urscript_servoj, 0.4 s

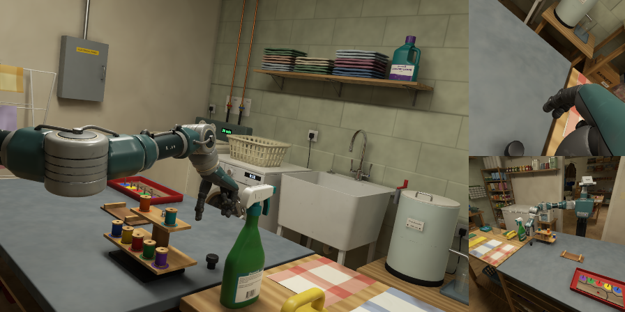R joints 89 62 -82 78 77 -61 19, 654 -380 149, -1 0 -100, 100 -1 -1, 81, tips 15 -1 124, 24 95 126, 6 95 125, -10 40 66, -21 39 59. Torso joints 675. Base. Camera -59 -1075 454, 73 67 -15, 68 -72 15
servoj([1.5480, 1.0863, -1.4377, 1.3649, 1.3360, -1.0680, 0.3261])
rq_move(39)
set_thumb([0.015, -0.001, 0.124])
set_index([0.024, 0.095, 0.126])
set_middle([0.006, 0.095, 0.125])
set_ring([-0.010, 0.040, 0.066])
set_little([-0.021, 0.039, 0.059])
set_torso([0.675])
set_base([0.000, 0.000, 0.0000])

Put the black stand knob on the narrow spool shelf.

servoj([1.4000, 1.0631, -1.4473, 1.2980, 1.3059, -0.9014, 0.3129])
rq_move(38)
set_base([0.000, 0.000, 0.0002])
